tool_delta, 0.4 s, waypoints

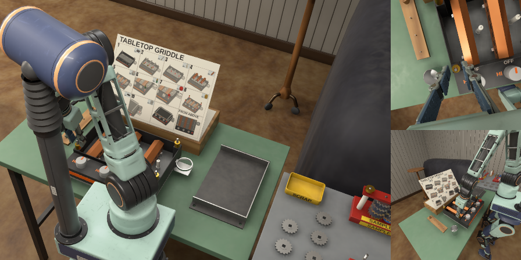R -335 1109 1052, 10 97 23, 92 0 -39, 30. Base. Camera 1241, 5 70 71, 100 -8 0

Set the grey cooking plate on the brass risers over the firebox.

R539530466499499500500 B500500500
